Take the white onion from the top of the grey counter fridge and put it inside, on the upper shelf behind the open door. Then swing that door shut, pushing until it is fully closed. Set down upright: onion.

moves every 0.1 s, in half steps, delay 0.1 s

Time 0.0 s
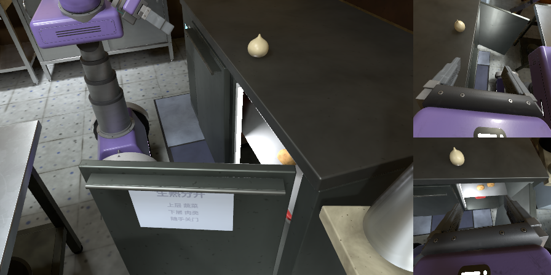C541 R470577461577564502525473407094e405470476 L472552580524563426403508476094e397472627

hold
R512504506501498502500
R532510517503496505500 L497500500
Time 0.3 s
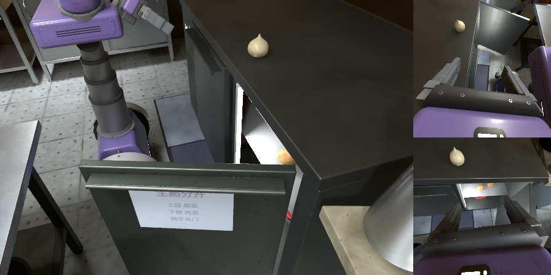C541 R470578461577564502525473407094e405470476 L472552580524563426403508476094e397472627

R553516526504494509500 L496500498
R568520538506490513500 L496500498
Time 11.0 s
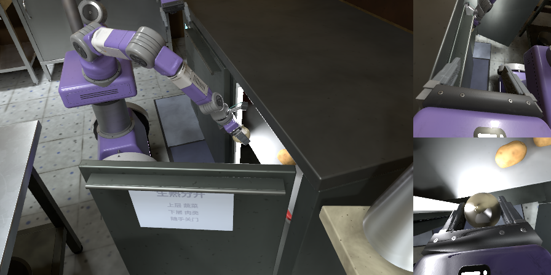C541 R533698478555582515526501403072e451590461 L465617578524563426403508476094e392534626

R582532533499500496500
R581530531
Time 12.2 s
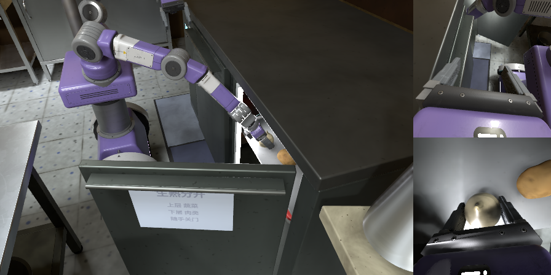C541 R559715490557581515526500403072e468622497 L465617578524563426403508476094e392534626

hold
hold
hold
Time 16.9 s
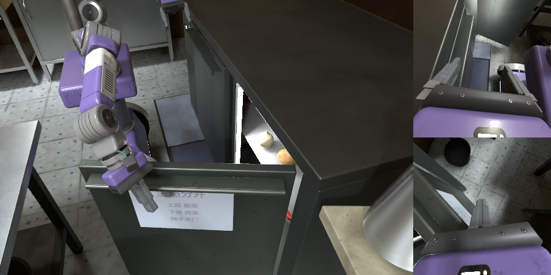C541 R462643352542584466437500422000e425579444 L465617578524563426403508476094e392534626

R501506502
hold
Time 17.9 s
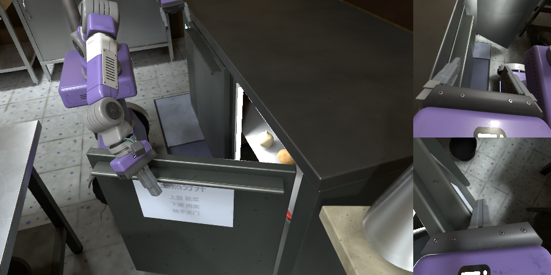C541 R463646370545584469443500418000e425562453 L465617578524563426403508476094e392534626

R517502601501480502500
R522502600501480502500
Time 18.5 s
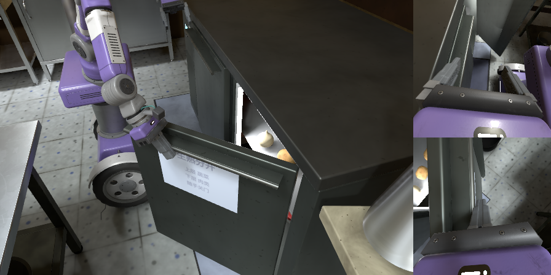C541 R470647403550584480463500407000e420546465 L465617578524563426403508476094e392534626

R547502591501480502500
R552500588501478502500
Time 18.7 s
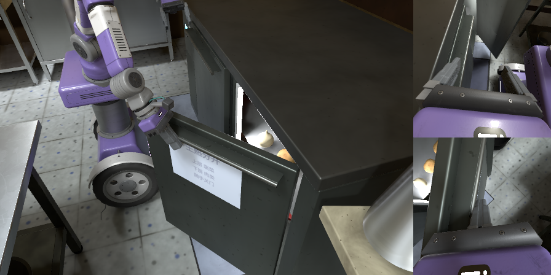C541 R474647413551585484470500405000e419544468 L465617578524563426403508476094e392534626

R558500582500478500500
R563500578502478499500
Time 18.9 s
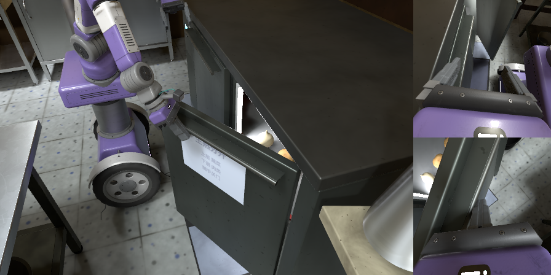C541 R480647423551585488478500402000e419542471 L465617578524563426403508476094e392534626

R565500574501480502500
R565500567501482502500
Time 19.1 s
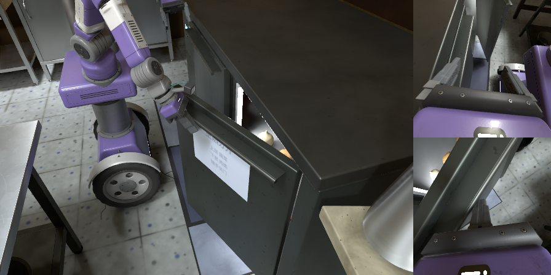C541 R487647431552585492486500401000e421542472 L465617578524563426403508476094e392534626

R563500558500482500500
R556500544500484500500
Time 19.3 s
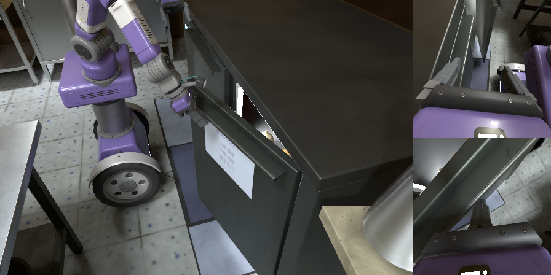C541 R494647439552586496493500400000e424542474 L465617578524563426403508476094e392534626

R548500537500488500500
R545500532500490500500
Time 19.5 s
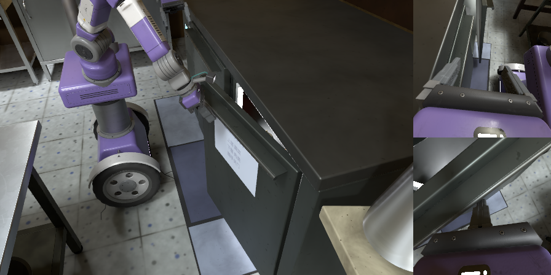C541 R500647444552586500500500400000e427543475 L465617578524563426403508476094e392534626

R544500528500490500500
R540500526502490499500
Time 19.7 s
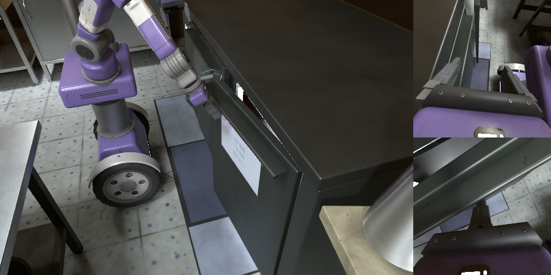C541 R505647448552586501503500400000e430545477 L465617578524563426403508476094e392534626

R534498520500492500500
R528500515500496500500
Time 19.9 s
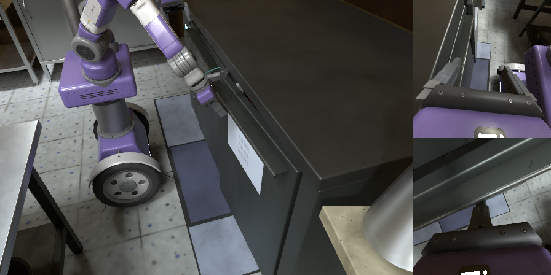C541 R510647451552586504507500400000e433546478 L465617578524563426403508476094e392534626

R521500509500496500500
R511500505
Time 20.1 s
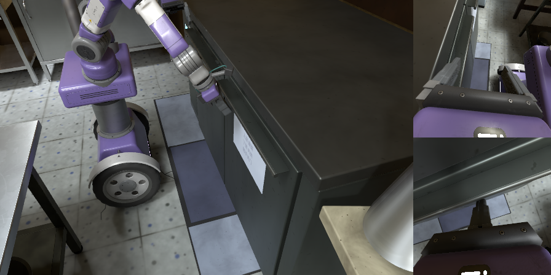C541 R513647453551586505509500400000e435547479 L465617578524563426403508476094e392534626

hold
hold
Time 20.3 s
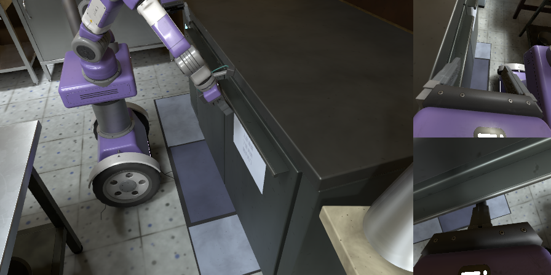C541 R514647453551586505510500401000e436547479 L465617578524563426403508476094e392534626

R490498500
R471498494502500499540
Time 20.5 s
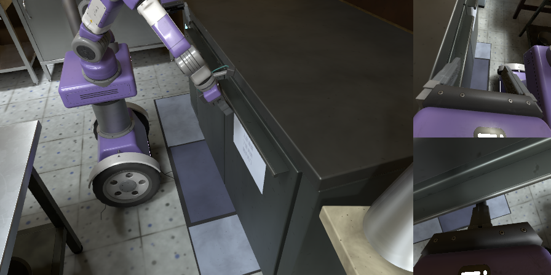C541 R514648453551586505510500401000e436547479 L465617578524563426403508476094e392534626

R447500484500500500540
R435500480500500500540
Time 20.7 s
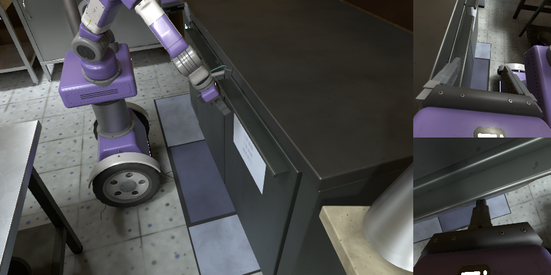C541 R511647452551586506510500401000e434546478 L465617578524563426403508476094e392534626

R432500480500500500540
R436500482500500500540
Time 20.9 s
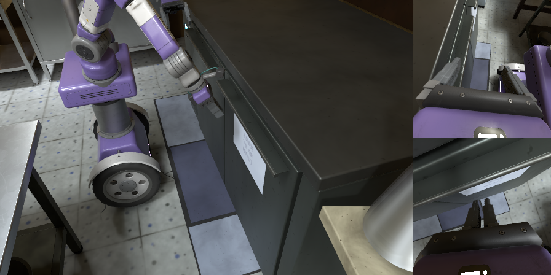C541 R504647450551586505510500401020e429544476 L465617578524563426403508476094e392534626

R448500485500500500540
R464500491500500500540
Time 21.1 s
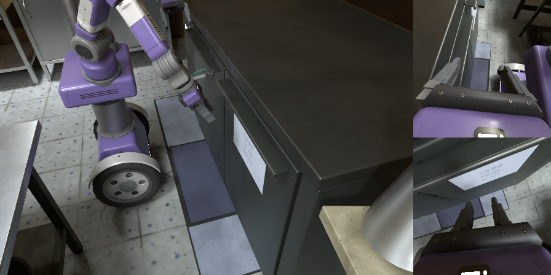C541 R496647448551586505510500401049e425542475 L465617578524563426403508476094e392534626

R482500496500500500531
hold
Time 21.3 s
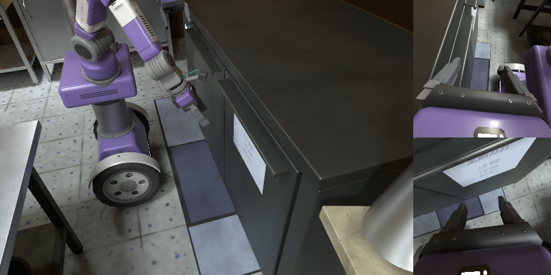C541 R492647447552586505510500401078e422541474 L465617578524563426403508476094e392534626

hold
hold
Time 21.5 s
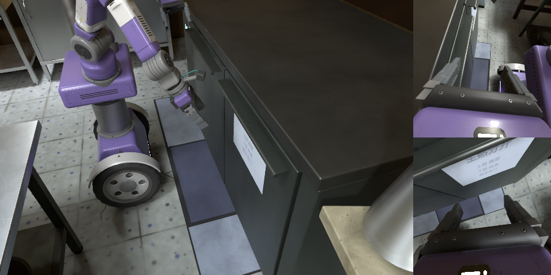C541 R492647447552585505510500401094e422541474 L465617578524563426403508476094e392534626

hold
hold
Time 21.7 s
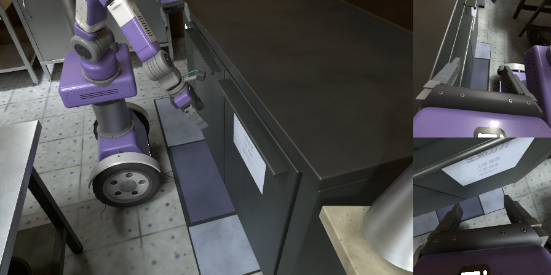C541 R492647447552586505510500401094e422541474 L465617578524563426403508476094e392534626

hold
hold
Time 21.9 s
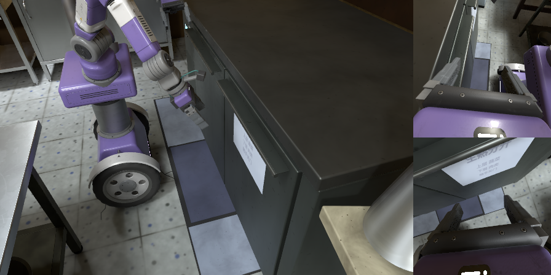C541 R492647447551586505510500401094e422541474 L465617578524563426403508476094e392534626

hold
hold
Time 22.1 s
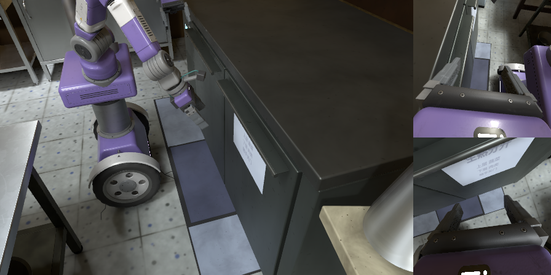C541 R492647447551586505510500401094e422541474 L465617578524563426403508476094e392534626

hold
